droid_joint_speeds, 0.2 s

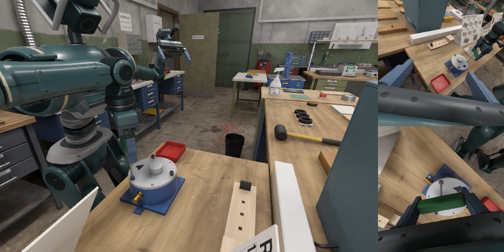R joints 108 68 -101 138 -81 90 -152, 303 -239 185, 0 -1 -100, -65 76 0, 79. L joints 41 67 5 134 -69 76 7, 348 193 394, 45 -74 -50, -83 -56 8, 110. Torso joints 440. Base. Camera 534 -627 443, -14 90 -40, 99 16 0

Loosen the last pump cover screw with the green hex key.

[0.00, 0.00, 0.00, 0.01, -0.01, 0.00, -0.02, 0.37, 0.00, 0.00, -0.01, 0.00, 0.00, 0.00, 0.00, 0.00, 0.000, 0.000, 0.000, 0.00]
